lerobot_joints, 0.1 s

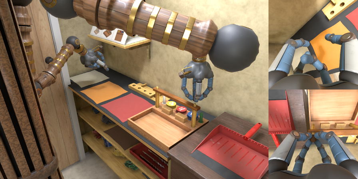R joints 63 75 -105 110 71 -82 7, 604 -315 1013, 0 0 -100, 72 69 0, 19, tips 0 -20 178, 19 0 178, 0 19 178, -19 0 178. L joints 17 -13 14 128 17 -77 71, 543 449 972, 64 9 -77, 15 -99 1, 77, tips 0 67 179, 32 0 179, 0 -30 179, 26 0 114. Torso joints 521. Base. Camera -171 -857 1531, 54 71 -46, 78 -63 -5
{"right_j1.pos": 62.7, "right_j2.pos": 74.8, "right_j3.pos": -104.9, "right_j4.pos": 109.9, "right_j5.pos": 70.5, "right_j6.pos": -81.6, "right_j7.pos": 6.7, "right_grip.pos": 10, "right_thumb_x.pos": 0.0, "right_thumb_y.pos": -19.7, "right_thumb_z.pos": 177.8, "right_index_x.pos": 19.0, "right_index_y.pos": -0.3, "right_index_z.pos": 178.3, "right_middle_x.pos": 0.3, "right_middle_y.pos": 18.6, "right_middle_z.pos": 178.0, "right_ring_x.pos": -19.4, "right_ring_y.pos": 0.0, "right_ring_z.pos": 178.2, "left_j1.pos": 16.6, "left_j2.pos": -13.1, "left_j3.pos": 14.1, "left_j4.pos": 127.6, "left_j5.pos": 17.1, "left_j6.pos": -76.8, "left_j7.pos": 71.3, "left_grip.pos": 39, "left_thumb_x.pos": 0.0, "left_thumb_y.pos": 66.9, "left_thumb_z.pos": 178.8, "left_index_x.pos": 31.9, "left_index_y.pos": 0.0, "left_index_z.pos": 178.9, "left_middle_x.pos": 0.1, "left_middle_y.pos": -29.8, "left_middle_z.pos": 179.1, "left_ring_x.pos": 26.0, "left_ring_y.pos": 0.0, "left_ring_z.pos": 113.7, "t1.pos": 520.9, "forward.pos": 0.0, "left.pos": 0.0, "turn_left.pos": 0.0}

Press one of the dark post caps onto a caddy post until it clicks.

{"right_j1.pos": 62.7, "right_j2.pos": 74.6, "right_j3.pos": -105.1, "right_j4.pos": 109.7, "right_j5.pos": 70.3, "right_j6.pos": -81.5, "right_j7.pos": 6.7, "right_grip.pos": 2, "right_thumb_x.pos": 0.0, "right_thumb_y.pos": 0.3, "right_thumb_z.pos": 165.0, "right_index_x.pos": -10.4, "right_index_y.pos": -3.6, "right_index_z.pos": 158.2, "right_middle_x.pos": 1.8, "right_middle_y.pos": -10.2, "right_middle_z.pos": 158.2, "right_ring_x.pos": 11.2, "right_ring_y.pos": 2.4, "right_ring_z.pos": 157.4, "left_j1.pos": 16.6, "left_j2.pos": -13.1, "left_j3.pos": 14.1, "left_j4.pos": 127.5, "left_j5.pos": 17.1, "left_j6.pos": -76.8, "left_j7.pos": 71.3, "left_grip.pos": 40, "left_thumb_x.pos": 0.0, "left_thumb_y.pos": 67.0, "left_thumb_z.pos": 178.8, "left_index_x.pos": 31.8, "left_index_y.pos": 0.0, "left_index_z.pos": 178.9, "left_middle_x.pos": 0.1, "left_middle_y.pos": -30.4, "left_middle_z.pos": 179.4, "left_ring_x.pos": 26.1, "left_ring_y.pos": 0.0, "left_ring_z.pos": 113.7, "t1.pos": 520.8, "forward.pos": 0.0, "left.pos": 0.1, "turn_left.pos": 0.0}
